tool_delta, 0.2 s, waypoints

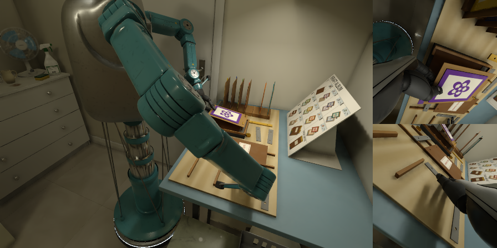R 192 541 407, 0 100 0, 40 0 92, 30, tips 56 104 75, 27 143 97, 5 154 101. L 141 445 869, 63 20 -75, 19 -98 -10, 0, tips 15 -41 123, 21 -53 125, 5 -54 125. Base. Camera 540, 0 52 85, 100 1 0

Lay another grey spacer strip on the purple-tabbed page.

R500500477500500501499t499500500i500500500m499498503 L500500500499500500501t505464480i498525486m500514492 B499500500
